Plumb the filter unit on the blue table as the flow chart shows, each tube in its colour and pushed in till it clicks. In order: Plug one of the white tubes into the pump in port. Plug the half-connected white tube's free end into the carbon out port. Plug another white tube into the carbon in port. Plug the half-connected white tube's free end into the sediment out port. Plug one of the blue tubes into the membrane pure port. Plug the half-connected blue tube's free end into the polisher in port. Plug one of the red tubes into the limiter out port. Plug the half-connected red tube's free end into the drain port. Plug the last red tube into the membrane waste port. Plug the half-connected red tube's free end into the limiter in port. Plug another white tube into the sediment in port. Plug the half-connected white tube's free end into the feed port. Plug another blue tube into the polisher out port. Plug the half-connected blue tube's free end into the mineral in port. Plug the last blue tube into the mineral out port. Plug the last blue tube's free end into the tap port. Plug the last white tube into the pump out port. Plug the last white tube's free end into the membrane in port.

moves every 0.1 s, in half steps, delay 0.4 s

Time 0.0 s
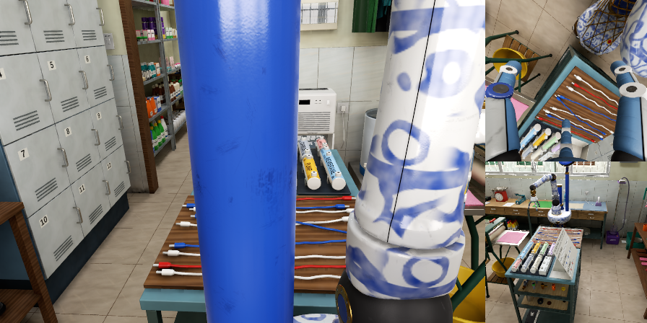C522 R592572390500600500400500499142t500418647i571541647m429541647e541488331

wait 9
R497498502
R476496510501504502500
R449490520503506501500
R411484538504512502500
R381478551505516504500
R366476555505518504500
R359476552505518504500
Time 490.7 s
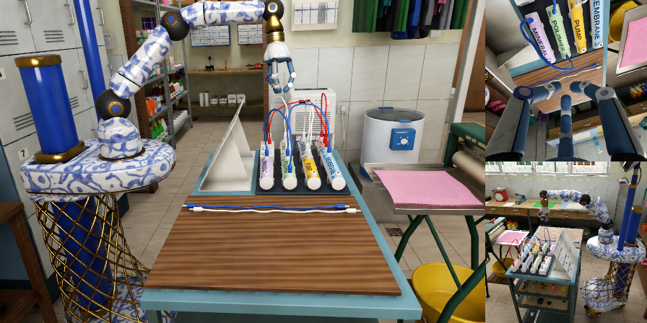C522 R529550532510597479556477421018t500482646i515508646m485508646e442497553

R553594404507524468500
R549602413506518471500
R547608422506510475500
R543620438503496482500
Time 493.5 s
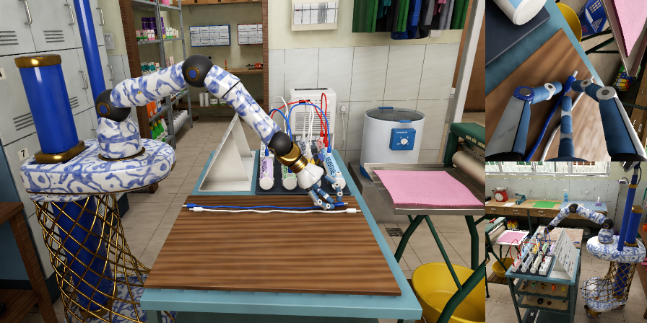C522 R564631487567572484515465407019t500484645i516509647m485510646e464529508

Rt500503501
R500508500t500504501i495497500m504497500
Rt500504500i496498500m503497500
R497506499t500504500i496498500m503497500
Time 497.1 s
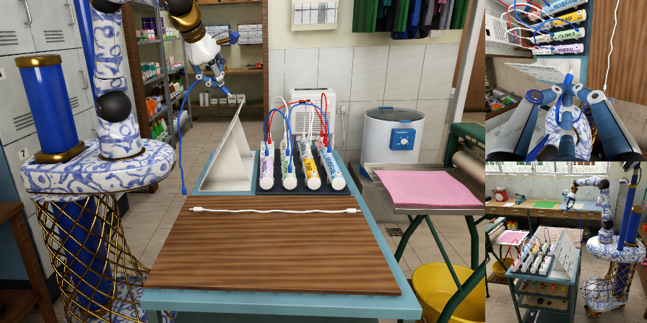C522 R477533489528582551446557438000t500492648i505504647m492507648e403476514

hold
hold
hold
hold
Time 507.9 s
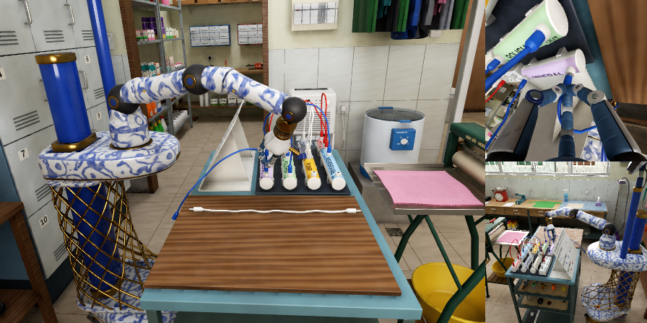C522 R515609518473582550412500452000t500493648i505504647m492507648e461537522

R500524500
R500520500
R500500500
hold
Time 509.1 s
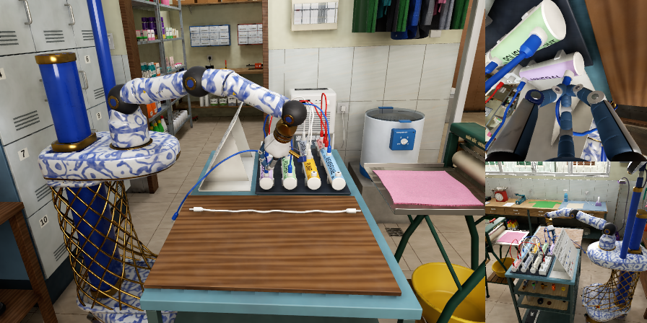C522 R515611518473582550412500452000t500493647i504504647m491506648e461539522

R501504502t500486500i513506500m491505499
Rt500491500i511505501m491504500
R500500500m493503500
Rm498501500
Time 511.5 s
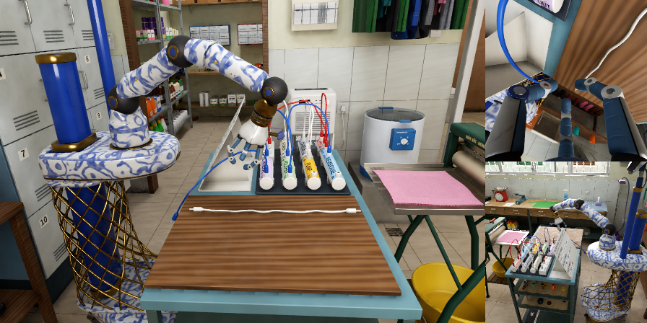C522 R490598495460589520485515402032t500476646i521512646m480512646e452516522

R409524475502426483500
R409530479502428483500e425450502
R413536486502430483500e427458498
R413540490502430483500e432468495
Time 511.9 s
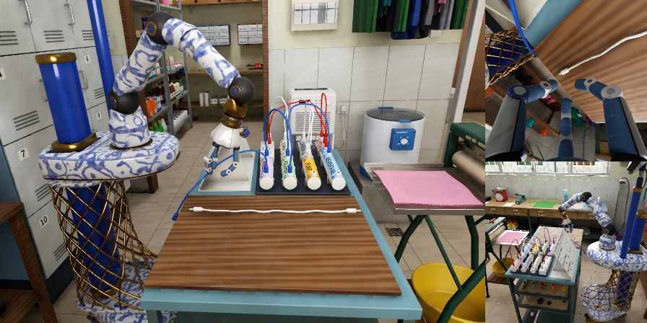C522 R471601486467594502538516409032t500476646i521512646m480512646e438499524

R412546496502428483500
R413550498502428483500
R414550499502430483500
R419548501502434483500
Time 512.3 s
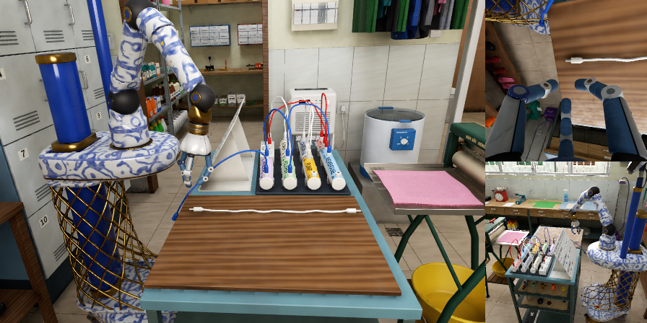C522 R452608482482598490580509441032t500476646i521512646m480512646e423488524

R438538501502448487500
R456526500501464490500
R478514499500482496500
hold
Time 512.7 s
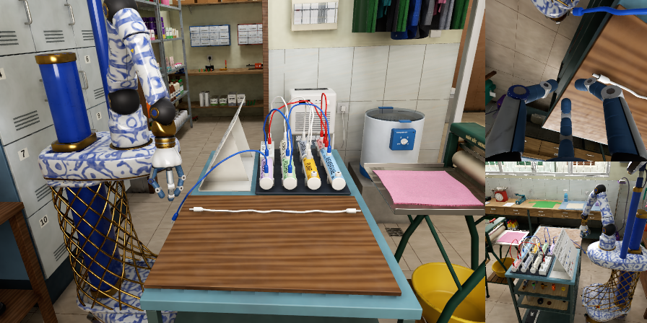C522 R435619482501599486599497488032t500476646i521512646m480512646e410485520

R500500500
R499498498500500500500
hold
R500500500
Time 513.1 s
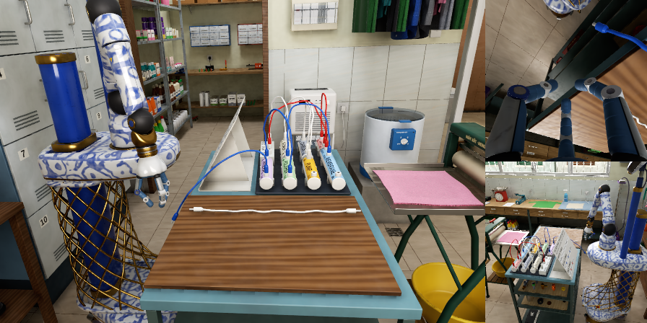C522 R427623482510599488599492511032t500476646i521512646m480512646e400486513

B500501500
B500507500
B500519500
B500531500
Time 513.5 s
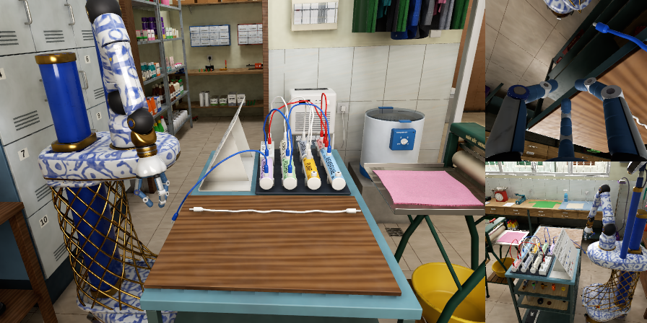C522 R427623482510599488599492511032t500476646i521512646m480512646e400486513

B500540500
R501498502 B500543500
B500542500
B500535500
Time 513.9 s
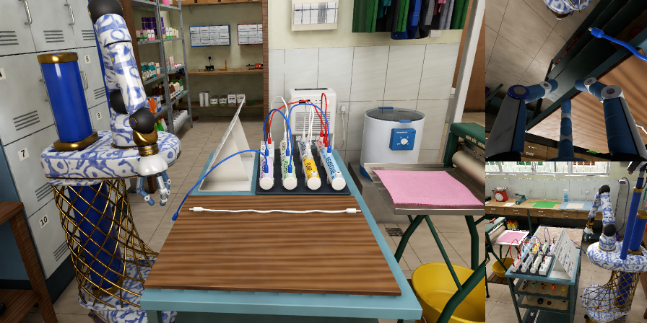C522 R428624485510599488599492511032t500476646i521512646m480512646e400487517

B500525500
B500512500
hold
hold
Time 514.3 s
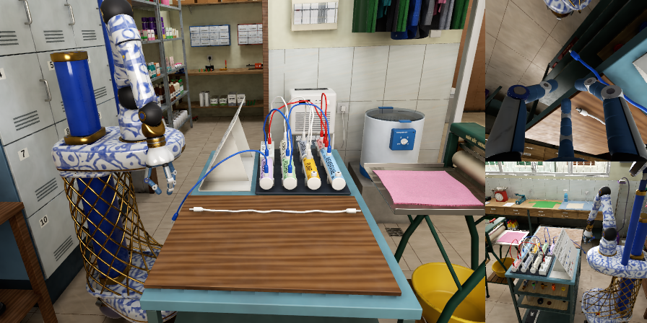C522 R429623504510599488599492511032t500476646i521512646m480512646e402486534

hold
hold
hold
R503516501502502503500
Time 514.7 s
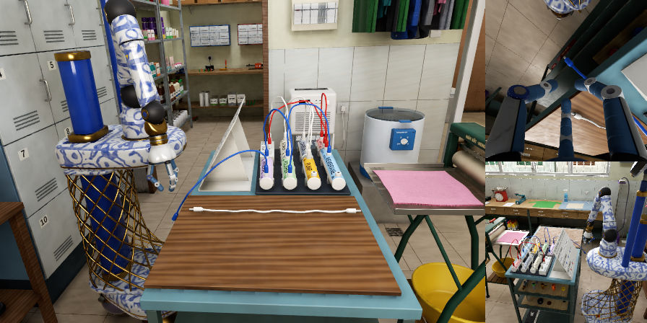C522 R430623509510599488599492511032t500476646i521512646m480512646e402486540

R507536505502502508500
R513560506504504511500
R514576508505506513500
R510578506503504510500
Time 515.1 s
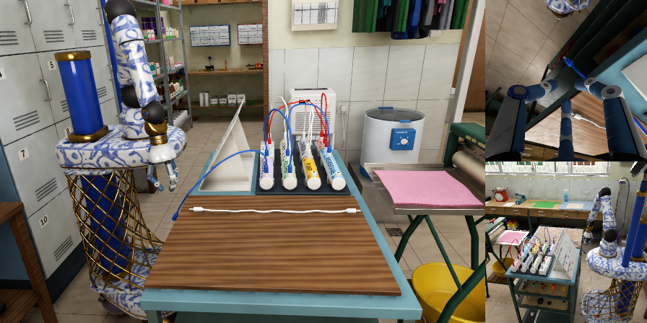C522 R430624509510599488599492511032t500476646i521512646m480512646e402486540

R505570501501502506500
R501562497
R500556496t500502500i498499500m501499500
R500542496t500504500i496498500m503498500
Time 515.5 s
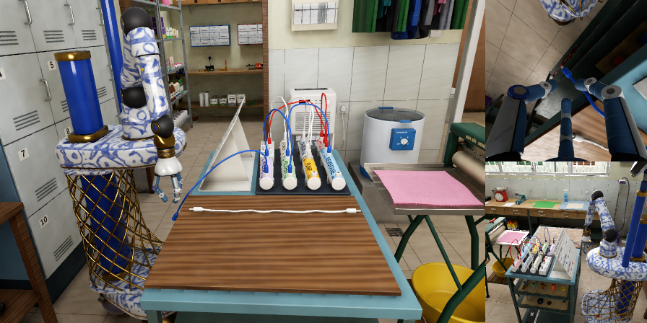C522 R432637510501600492600499508032t500476646i521512646m480512646e416494534

R500528500i496498500
R500514500t500504500i496498500m503498500
Rt500504500i496498500m503498500
Rt500504500i496498500m503498500
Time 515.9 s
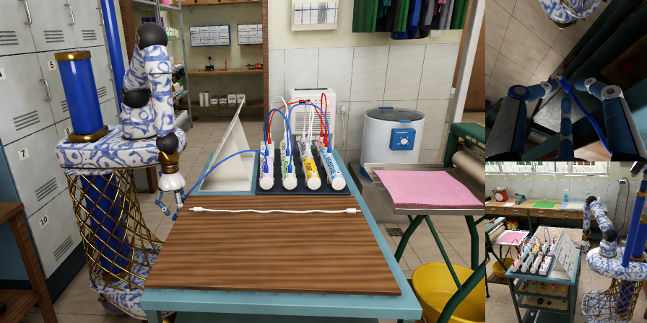C522 R432650509499600492600501507030t500477646i520512646m480511646e427506529

Rt500504500i496498500m504498500
Rt500504500i496497500
Rt500504500i496497500m504498500
Rt500502500i499500500m500501500
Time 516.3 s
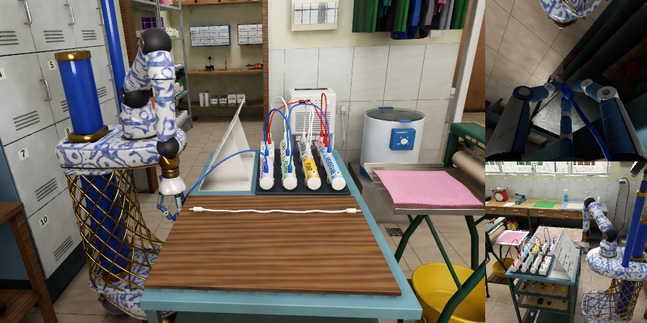C522 R432652509500600492600501507020t500483646i516509647m484509646e430510528

Rt500507496i489494493m510494494
Rt500515491i478488485m521488486
Rt500521487i472484478m528484479
Ri473485480
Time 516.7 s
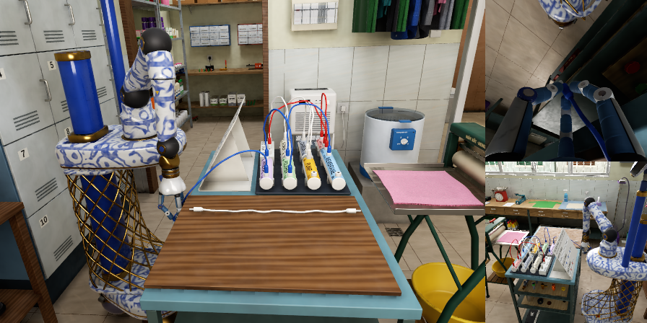C522 R432652509500600492600501507014t500486647i513507647m486508647e430510528

Rm527486481
hold
R499498498
R496484500
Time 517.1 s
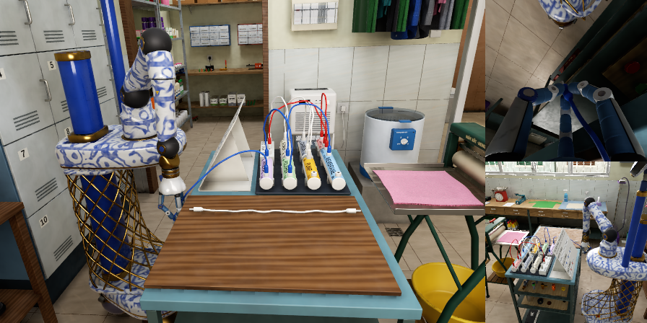C522 R432652509500600492600501507009t500489645i511506645m488506645e430510528

R489464502
R487434501
R486408499501502502500
R496386498502504503500
R508374498502506503500
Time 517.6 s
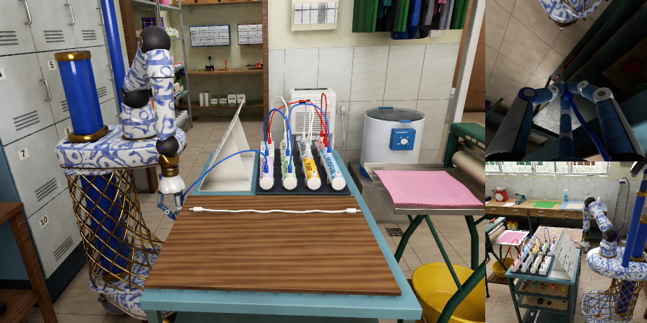C522 R431650509499600492600501507009t500489645i511506645m488506645e429508528

R515368498503508505500
R520364498503508505500
R523362496501508506500
R527364496500508507500i473486480m527488481
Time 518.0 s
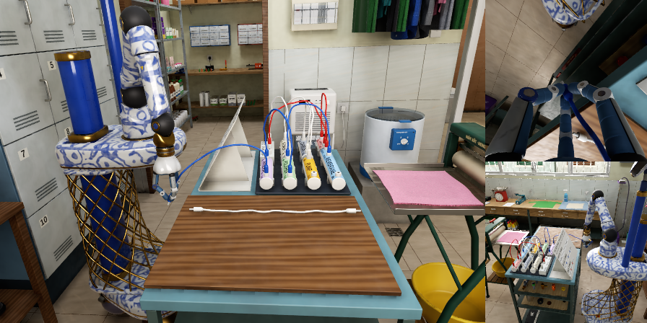C522 R430630509498600492600502505009t500489645i511506645m488506645e415494535

R534364494499508510500
R536366495497508511500
R543370498494510510500
R551372505493512511500
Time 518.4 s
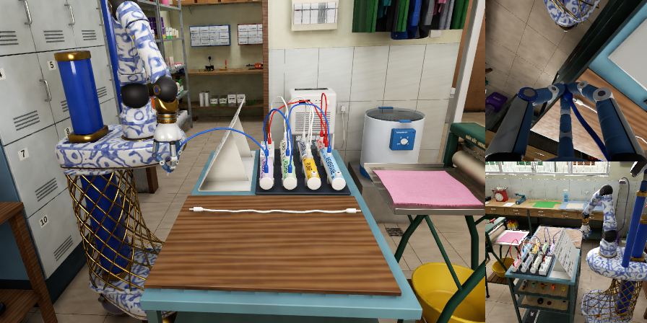C522 R434602509494599492600506500009t500489645i511506645m488506645e402480552

R563380521496516514500
R573390538499522514500
R581404555503526512500
R586416568505528509500
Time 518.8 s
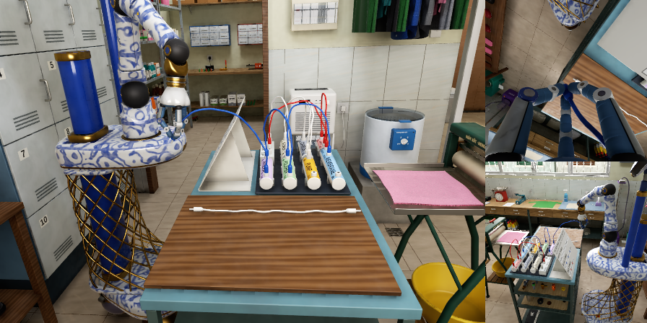C522 R441574508486598489599513493009t500489645i511506646m488506645e399475566

R588432576507530505500
R592446583511532498500
R595464588516534488500
R596482592518534480500t500518489i473487480e530514485
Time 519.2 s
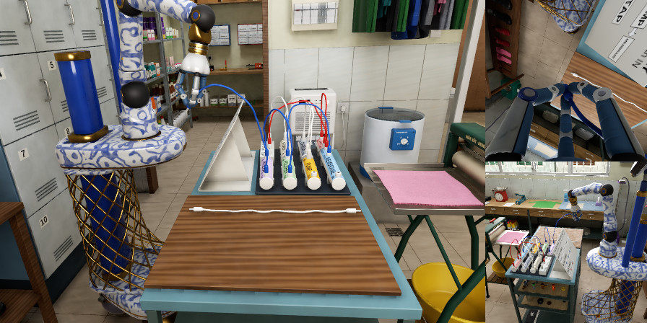C522 R456552517476597491595522477009t500489645i511506646m488506645e404476567

R595500595521536472500
R595516595520536467500
R590530595514534464500
R586544596505530465500
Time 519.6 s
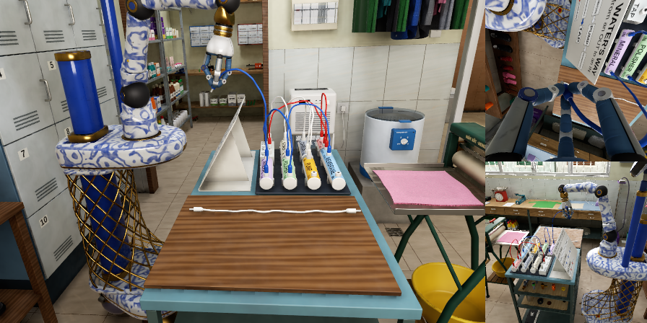C522 R476542534479598504588521457009t500489645i511506646m488506645e413479563

R578560594494526469500
R574576591485522474500
R565588583478520478500
R559600574473516481500
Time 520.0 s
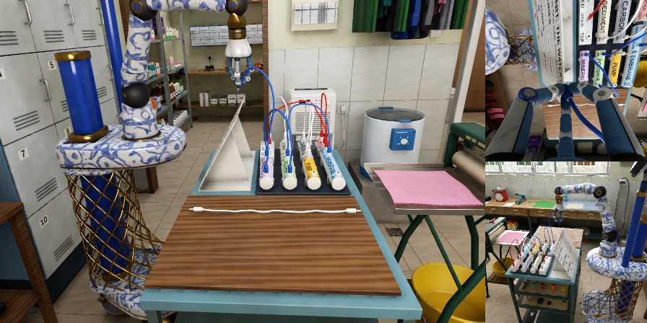C522 R493545552500599516580510441009t500489645i511506646m488506645e415480564

R553612559470512485500
R550624545471510489500
R542628529474508492500
R536626518478506494500e584550529
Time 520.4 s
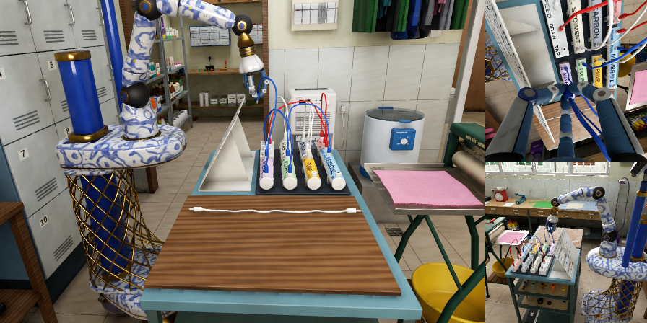C522 R510563571520598502568488428009t500489645i511506645m488506645e418479570

R524612509485504497500
R514592504490502499500i472488480m528488481
R505564501
R501540502
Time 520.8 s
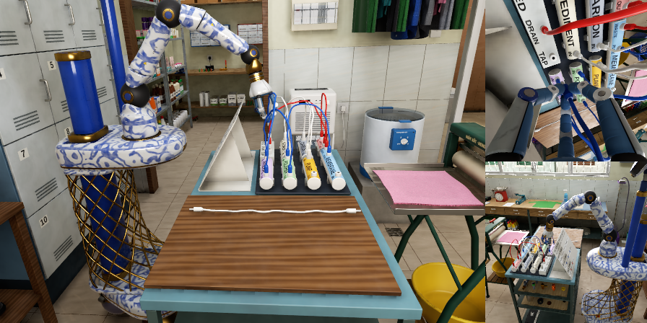C522 R520588578524595481562470428009t500489645i511506645m488506645e434486576

R500520500
hold
hold
hold
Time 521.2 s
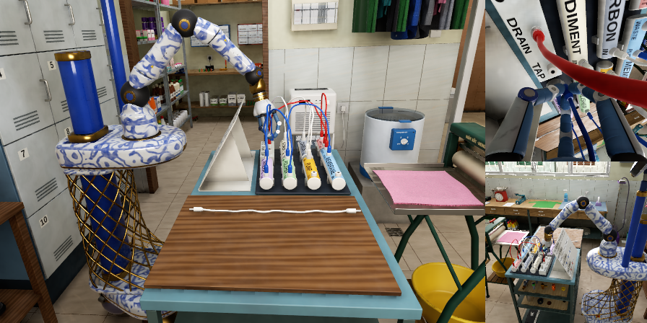C522 R523605579524594475561466429009t500489645i511506646m488506645e446495580

R495506507499500498500
R491510517
R489512520499500498500
R489512518496500498500
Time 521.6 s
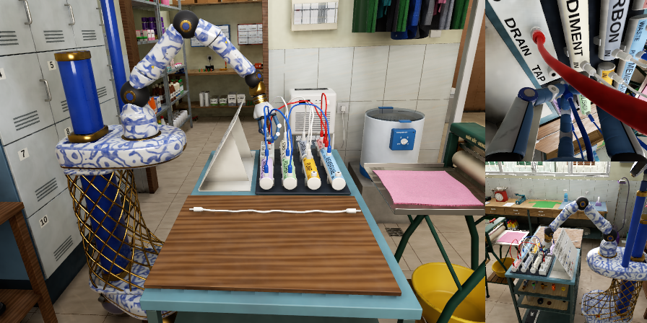C522 R523607579524594475561465429009t500489645i511506646m488507645e447496580

R493512508
R497510499500500500500
R500510493
R500510493
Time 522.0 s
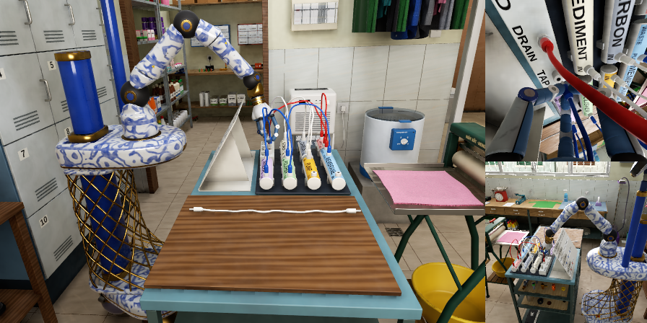C522 R521609582526593474560464429009t500489645i511506646m488507645e447496583

R500510496m529489480
R500508500
R500506500
R500504500
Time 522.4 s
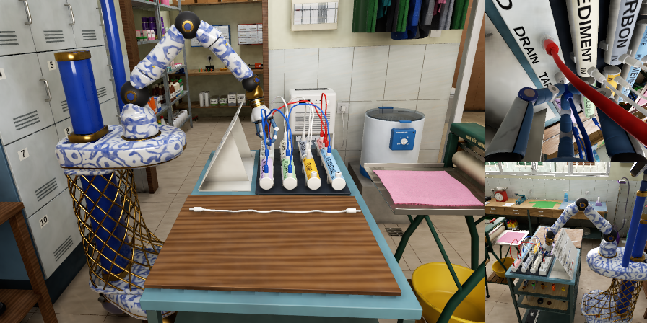C522 R520611582526593474560463429009t500489645i511506646m488507645e448496584

hold
hold
R500506500
R500510500
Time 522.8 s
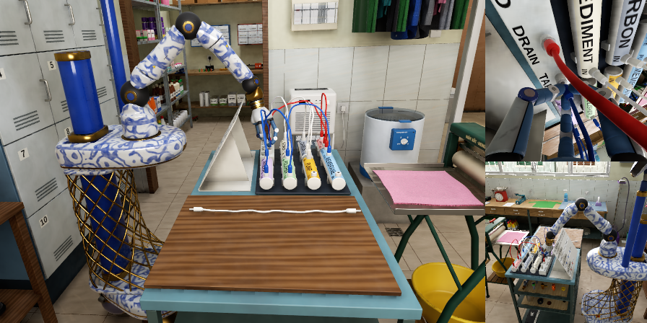C522 R520613582526593474560463429009t500490645i511507646m488507645e448497584

R500514500
R500514500
R500514500
R502518499
R502522499t500516490
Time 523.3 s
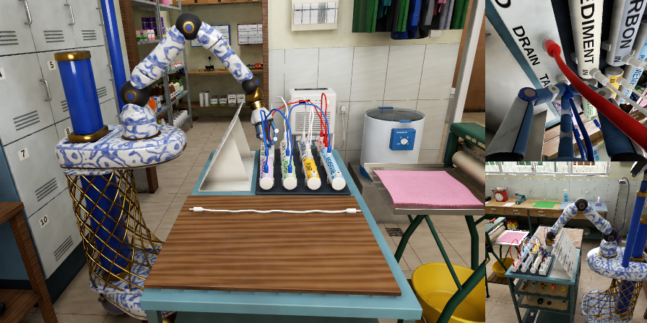C522 R520614582526593474560463429009t500490645i511507646m488507645e449497585

R500524500
R502520499
R501518497t500517489i474483480m525484481
R502502499500500500500
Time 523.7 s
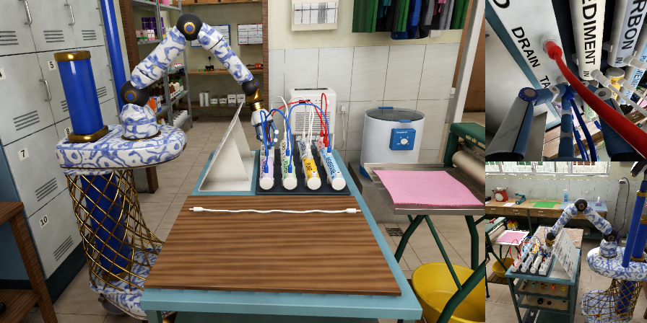C522 R520615582526593474560463429009t500491644i511508646m488508645e449498585

hold
hold
R500504500501500502500
hold
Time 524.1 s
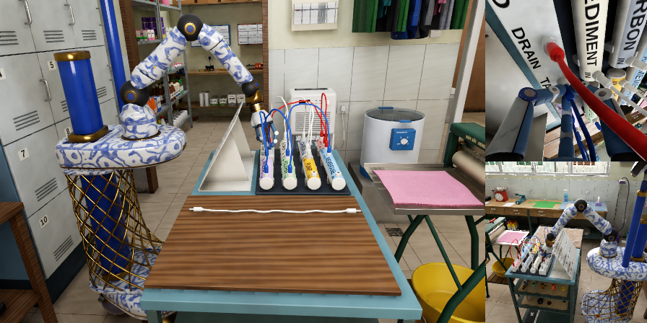C522 R520616582527593473560463429008t500491644i511507645m488508645e450498586

hold
Rt500515491i477487484m522488485
R500506500t500507497i490494495m510494495
Rt500499500i500500501m500500501
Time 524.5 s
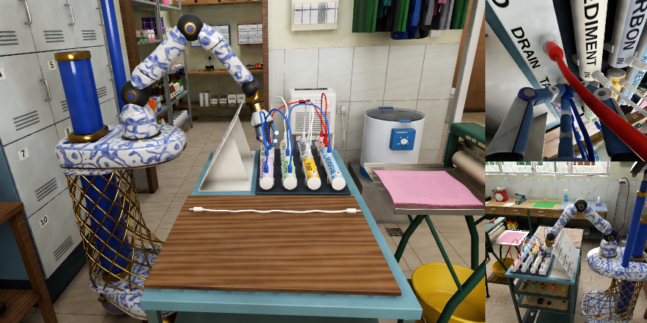C522 R520616582526593473560463429008t500490644i511506645m488507645e450498586

Rt500499500i501500500m499500500
Rt500498500i501500500m499500500
Rt500497500i501501499m499501499
Rt500496500i502502499m498501499
Ri502502499m498502499
Rt500499500i502501500m499501500
R500496500t500497501i503501501m499501501
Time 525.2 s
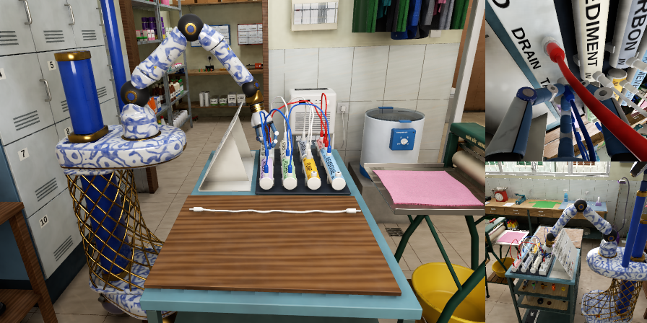C522 R520616582526593474560463429013t500488644i513507646m486508646e450499586

R498490501t500496502
R492470507500502500500t500496502i502501501m499501502
R488448512500506500500t500497501m499501501
R485416514500514500500
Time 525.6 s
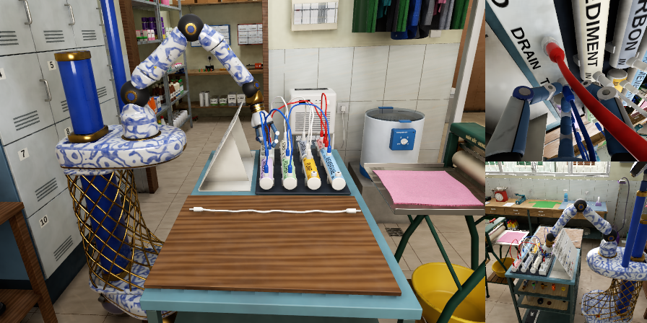C522 R520616582526593474560463429018t500485644i515509645m484509645e450499586

R486390513500522500500i501501500m499500500
R491374508501522502500t500499500
R496362505501516502500
R499362498501510502500
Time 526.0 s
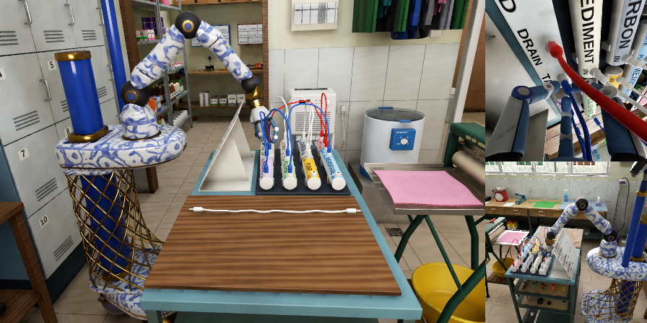C522 R519610583526593473559463428024t500481646i517510646m483510647e446495586

R501360495500506500500t500501500i499499500m501499500
R513370474502502492500t500503499i496497498m505497498
R524378449508500482500t500501500i499500500m501500500
R535396422514500473500t500503499i496498498m504498498
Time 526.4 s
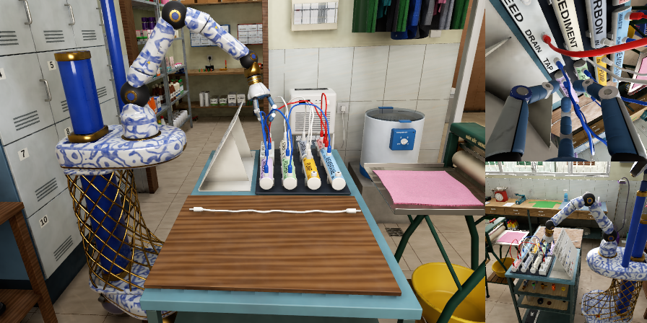C522 R517585585522593471549463421026t500479646i518511646m482510647e435486585

R543416403517498465500t500509496i488493494m512494494
R546446385518498459500t500499500i500500501m500500501
R544470373519498457500t500504499i495497498m505497498
R540496370518498459500t500496503i506504504m493504504e486500444
